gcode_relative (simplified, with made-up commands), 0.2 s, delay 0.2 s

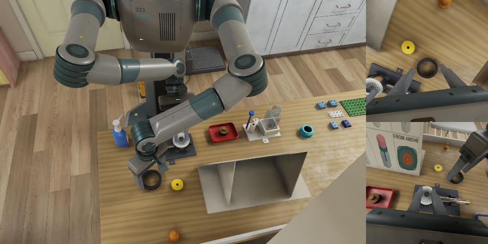R 503 107 70, 61 14 -78, 22 -98 0, 29. L 648 3 34, 0 0 -100, 73 -68 0, 89. Camera 1078 101 933, -60 1 -80, -1 100 2

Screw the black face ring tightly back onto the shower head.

T1 G91 G1 X1.7 Y-9.2 Z37.8 A1.0 B0.2 C-1.3 S28.5
T2 G91 G1 X-0.4 Y-0.2 Z-1.9 A0.2 B0.1 C0.0 S88.6
